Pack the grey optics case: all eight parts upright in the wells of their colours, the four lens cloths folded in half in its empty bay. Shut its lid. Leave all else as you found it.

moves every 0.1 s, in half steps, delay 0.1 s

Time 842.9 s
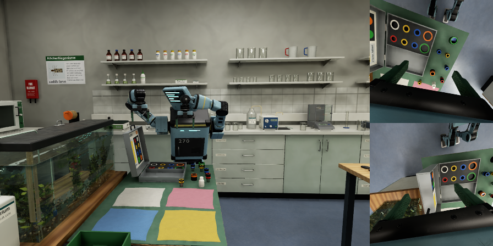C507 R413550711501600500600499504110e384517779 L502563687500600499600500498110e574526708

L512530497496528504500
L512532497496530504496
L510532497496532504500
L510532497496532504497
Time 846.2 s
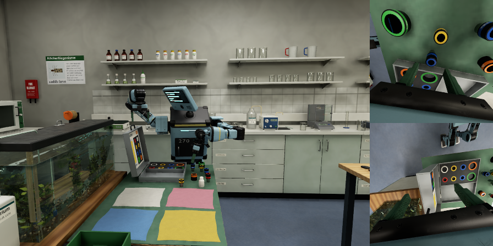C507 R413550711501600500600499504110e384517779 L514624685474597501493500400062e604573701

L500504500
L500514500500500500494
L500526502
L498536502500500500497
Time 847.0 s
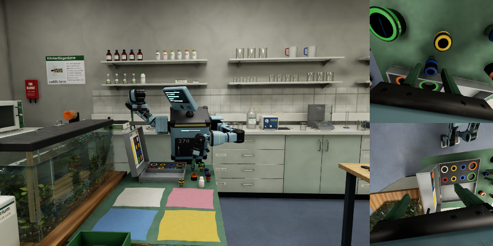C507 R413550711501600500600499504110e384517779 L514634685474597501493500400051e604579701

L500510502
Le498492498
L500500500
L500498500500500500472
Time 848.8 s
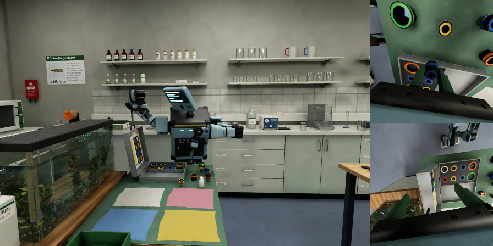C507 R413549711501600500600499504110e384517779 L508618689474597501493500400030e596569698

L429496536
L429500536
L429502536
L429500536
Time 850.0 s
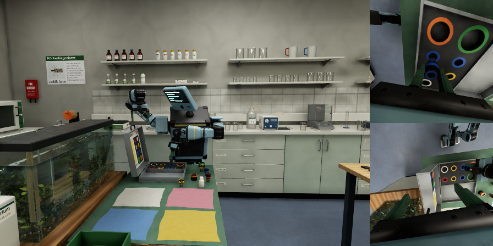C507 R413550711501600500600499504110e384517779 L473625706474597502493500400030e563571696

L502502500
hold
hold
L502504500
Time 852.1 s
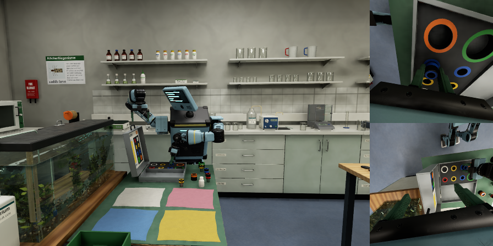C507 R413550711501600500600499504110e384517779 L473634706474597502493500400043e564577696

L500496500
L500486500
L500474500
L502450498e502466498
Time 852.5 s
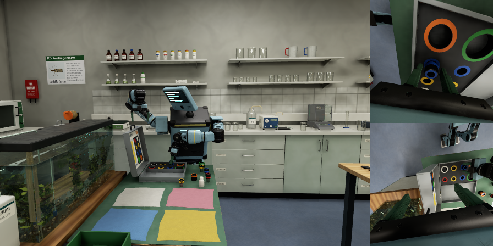C507 R413550711501600500600499504110e384517779 L473632706474596502493500400043e564575696

L508434495500500500503
L525438482
L545454466
L560478455
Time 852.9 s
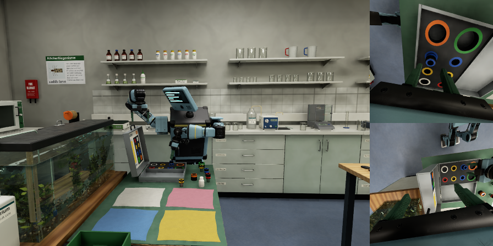C507 R413549712501600500600499504110e385517779 L477619703474596502493500400046e570568695

L568494450
L570500448e566502502
L570500450500500498504e567496506
L570502450
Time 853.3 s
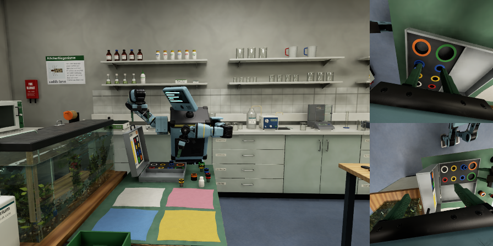C507 R413549711501600500600499504110e384517780 L492618692474596502493500400046e585568696

L568502448500500500503
L568502448
L570500448
L570500448
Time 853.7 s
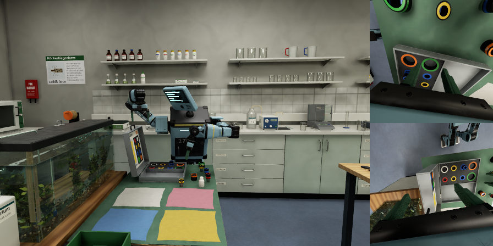C507 R413550711501600500600499504110e384517779 L507618681474596502493500400051e598570699

L570500448500500500504
L570500450e546496516
L570500450
L568500448
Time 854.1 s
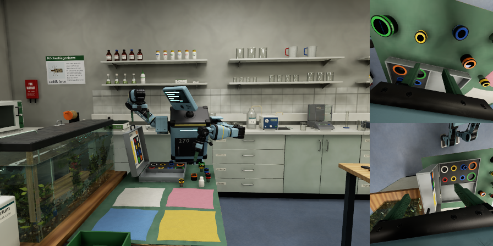C507 R413550711501600500600499504110e384517779 L523618670474596502493500400055e608570702

L566504450
L557518459
L543530468500498498503
L523530482
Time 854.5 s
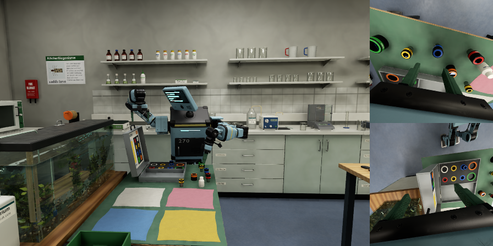C507 R413549711501600500600499504110e384517780 L536620660474596502493501400056e613573705

L507522493
L500512500
hold
hold
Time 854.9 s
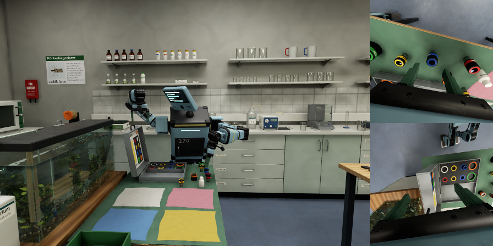C507 R413550711501600500600499504110e384517779 L538624659474597502494500400058e613574705

L500508500498500500497
L500518500498500500493
L500530500
L498536500500500500497e500510500
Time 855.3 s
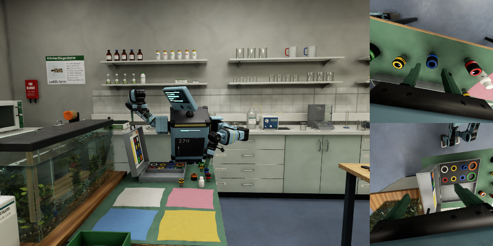C507 R413550711501600500600499504110e384517779 L538628659474597501494500400051e613576705

L498538500
L500532500
L500522500
L500512500
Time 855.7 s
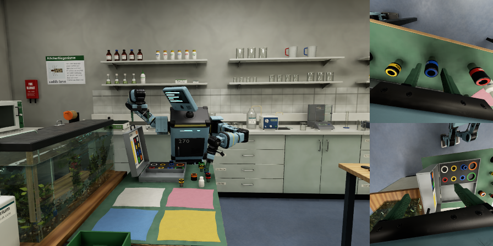C507 R413549711501600500600499504110e385517779 L538635659474597501494500400048e613579705

L500506500
hold
L500500500500500500474
hold
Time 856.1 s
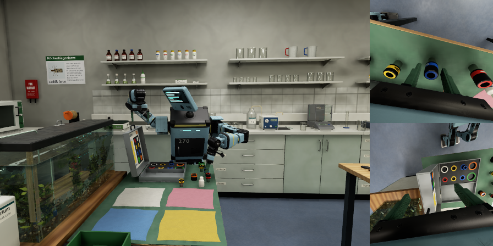C507 R413550711501600500600499504110e385517779 L538636659474597501494500400045e613579705

hold
hold
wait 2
L500492500
L500480500
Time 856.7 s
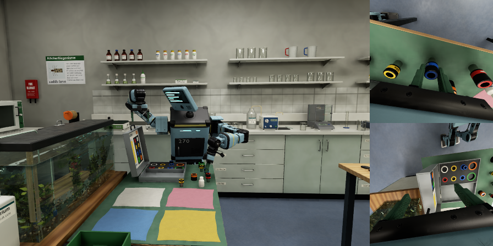C507 R413550711501600500600499504110e385517779 L538636659474597501494500400030e613579705

L500462500
L498448502
L490434505
L479434510
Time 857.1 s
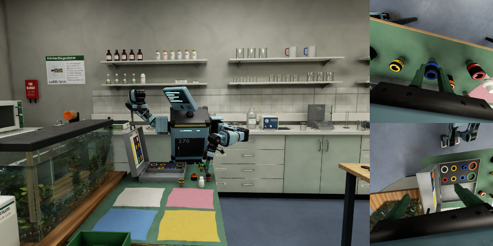C507 R413550711501600500600499504110e384517779 L537626659474597501494499400030e613574705

L457450518e473470486
L440472523e467478485
L430488528e460488483
L426498530e454496482
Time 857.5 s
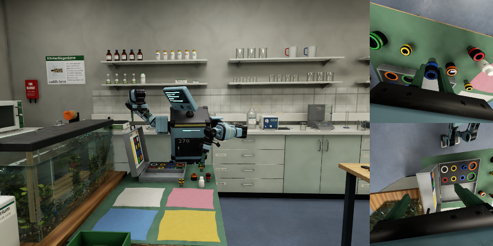C507 R413550711501600500600499504110e384517779 L527617663474597501494500400030e606570701

L426498530e450498482
L426500530e450498484
L426498528e445496485
L428500530e445496487
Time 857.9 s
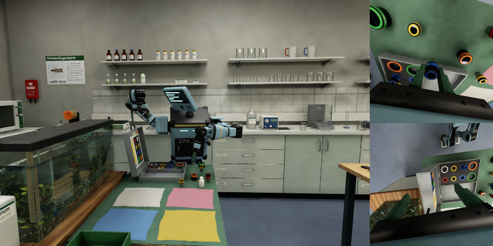C507 R413550711501600500600499504110e385517779 L511617669474597501494499400030e594569698

L428500530502500502500e443496489
L428500530
L426500530
L428500530
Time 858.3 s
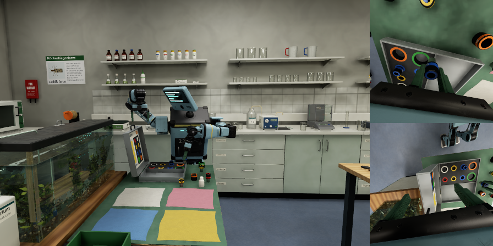C507 R413549711501600500600499504110e384517779 L495617676474597502494500400030e581568696

L428500528
L428500528
L432510530e438498503
L440520525
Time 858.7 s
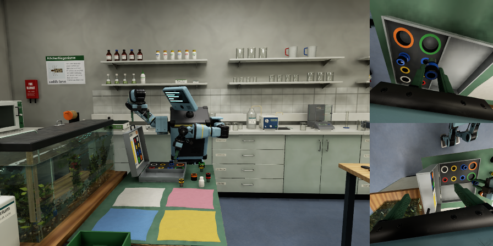C507 R413550711501600500600499504110e384517779 L479617682474597502494500400030e567568696

L459532516
L479540508
L494532502
L498520502
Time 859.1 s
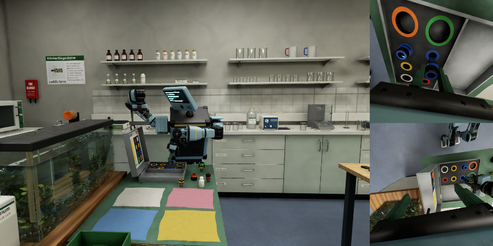C507 R413550711501600500600499504110e384517779 L471625685474597502494500400030e562572696

L500508500
hold
hold
L502504500
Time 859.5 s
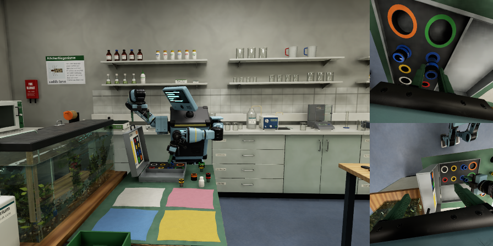C507 R413550711501600500600499504110e384517779 L471626685474596502494500400030e562573696

L502508500
L502510500
L502510500
L500512500
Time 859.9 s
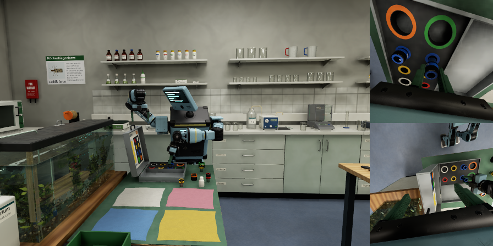C507 R413550711501600500600499504110e384517779 L472628685474596502494500400030e562574696

L500514500
L500514500
L500516500
L500516500
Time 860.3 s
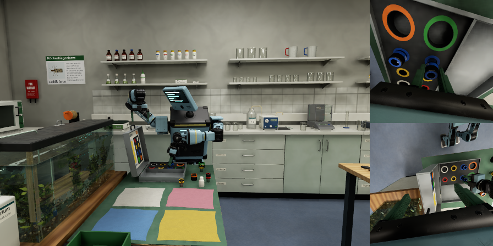C507 R413550711501600500600499504110e384517779 L472631685474597502494500400030e562576696

L500516500
L500512500
L500508500
hold
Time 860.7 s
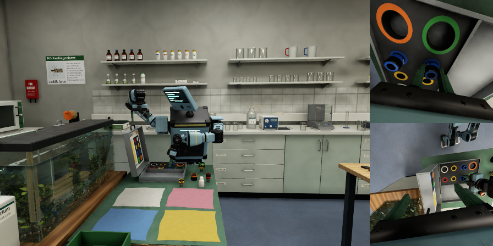C507 R413550711501600500600499504110e384517779 L472634685474596502493500400030e562578697

hold
L500502500500500500514
L500500500
hold
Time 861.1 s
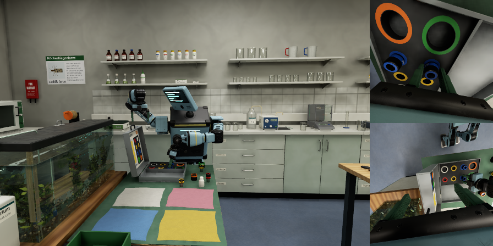C507 R413550711501600500600499504110e384517779 L472634685474596502493500400044e562578697

L500496500
L500486500e498484498
L500472500
L502450500
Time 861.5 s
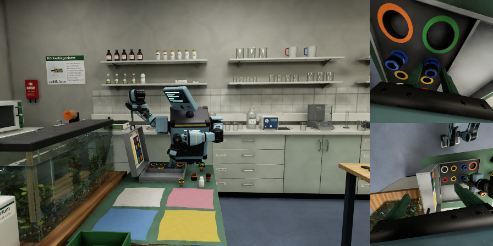C507 R413550711501600500600499504110e384517779 L472631685474596502494500400044e562575696

L505432494500500498503
L522438474499500494500
L542458454499500492504
L555480441499500492500
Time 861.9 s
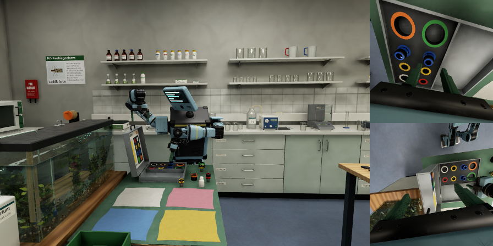C507 R413550712501600500600499504110e384517779 L477619680477597501494500400051e564568696

L561494437499500490503e526488498
L563500434499500488500e520488498
L561500435499500488504e514490499
L561502435499500490500e514494499
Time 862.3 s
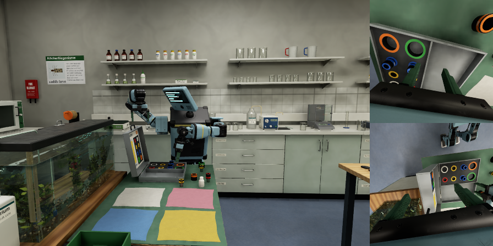C507 R413550711501600500600499504110e384517779 L490618666485599501494500400058e569566696

L563502434499500490504
L563502432499500488500
L561500435499500488504
L561502437499500490500
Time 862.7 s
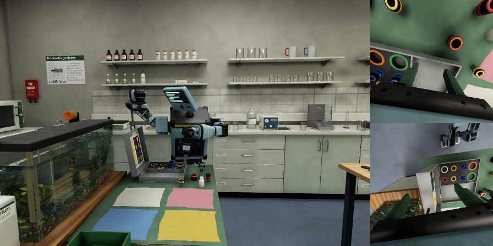C507 R413549711501600500600499504110e385517779 L504618651493600501493500400066e570566696

L559508437499500490500
L548524448499500490500
L533536463497500492500
L518536480
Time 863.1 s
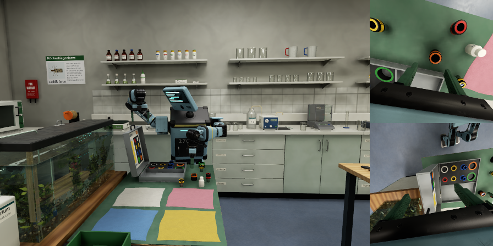C507 R413550711501600500600499504110e385517779 L515623640500600500493500400066e568568696

L505526494
L500512500
hold
hold
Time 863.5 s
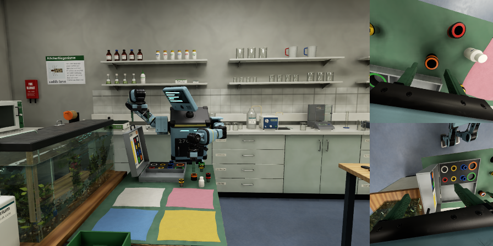C507 R413550711501600500600499504110e385517779 L515626639500600500493500400066e568570695

hold
L500510500
L500520500500500500496e496502498
L500530498
L500534498500500500493
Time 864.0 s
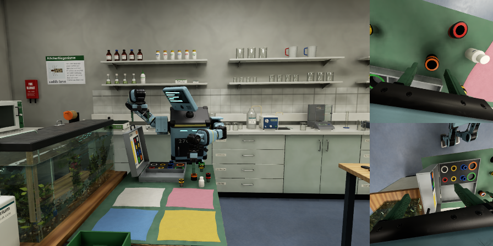C507 R413549711501600500600499504110e384517779 L515629639500600500493500400062e568571696

L500536500
L498530500
L498522500
L500514500
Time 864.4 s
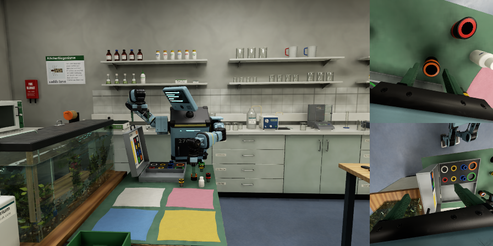C507 R413550711501600500600499504110e384517779 L515636639500600500493500400058e567575696

hold
hold
L500500498500500500474
hold
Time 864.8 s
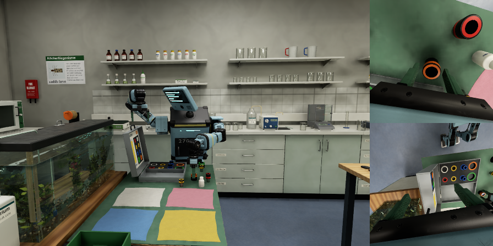C507 R413550711501600500600499504110e384517779 L515637639500600500493500400058e567575696

hold
hold
hold
hold
L500492500
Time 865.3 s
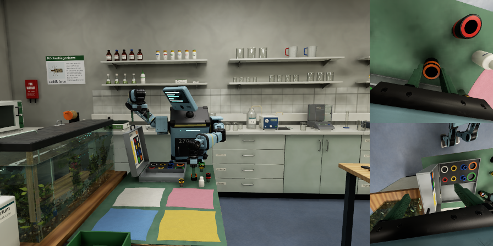C507 R413550711501600500600499504110e384517779 L515637639500600500493500400040e567575696

L500480500
L500460502
L500444504
L493434517
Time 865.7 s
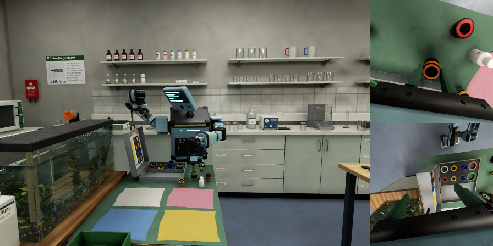C507 R413550711501600500600499504110e384517779 L515629639500600500493500400040e568571696

L487436535e522460500
L481456556e528466500
L476480570
L472494577
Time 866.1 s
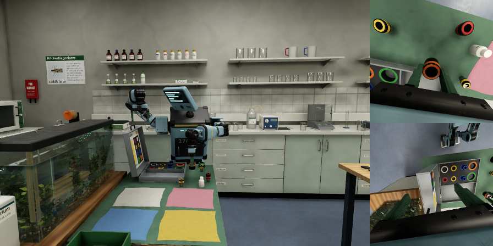C507 R413549711501600500600499504110e384517779 L511620650500600499493500400040e574565696

L472498577
L472500577
L471500579e508494501
L471500579e498492500
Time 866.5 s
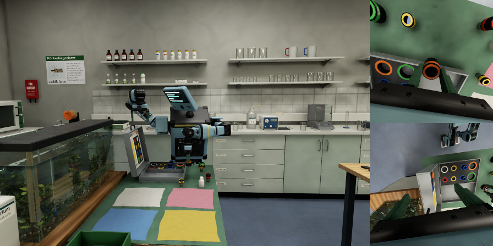C507 R413550711501600500600499504110e384517779 L505620668500600500493500400040e577564696

L470500577e494494501
L472498577e492494501
L472500577
L470500577
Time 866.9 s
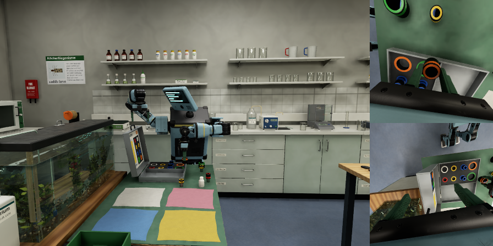C507 R413549711501600500600499504110e384517779 L499620684500600500494500400040e575563696

L471500579
L472504575
L476514568e474498502
L482526550e478506500
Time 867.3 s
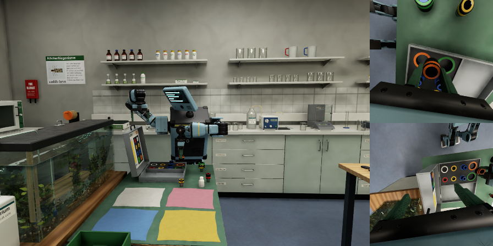C507 R413549711501600500600499504110e384517780 L492621701500600500493500400040e569563696

L488536529
L495532512
L498516502
hold
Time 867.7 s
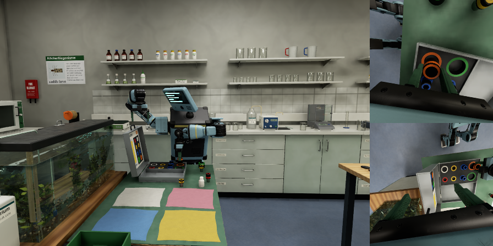C507 R413549711501600500600499504110e385518779 L491627705500600500493500400040e567566696

hold
hold
L500506498
L500510498
L500512500
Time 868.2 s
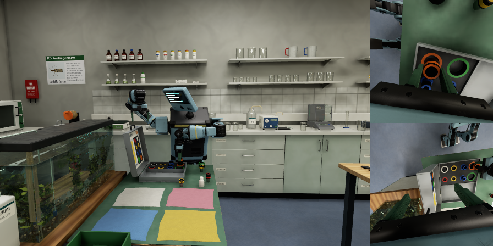C507 R413550711501600500600499504110e385518779 L491629705500600500493500400040e567567696

L500510500
L500510500
L500512500
L500516500
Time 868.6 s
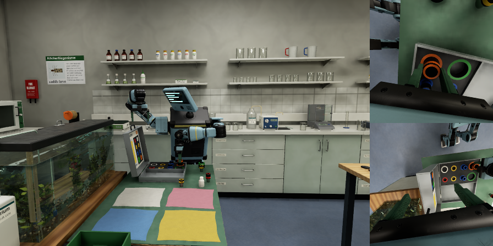C507 R413550711501600500600499504110e385518779 L491631705500600500493500400040e567569695

L500516500
L500516500
L500516500
L500512500
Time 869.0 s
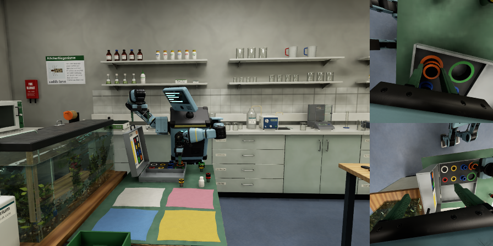C507 R413550711501600500600499504110e385518779 L491635705500600500493500400040e567571695

L500508500
hold
hold
L500500500500500500514
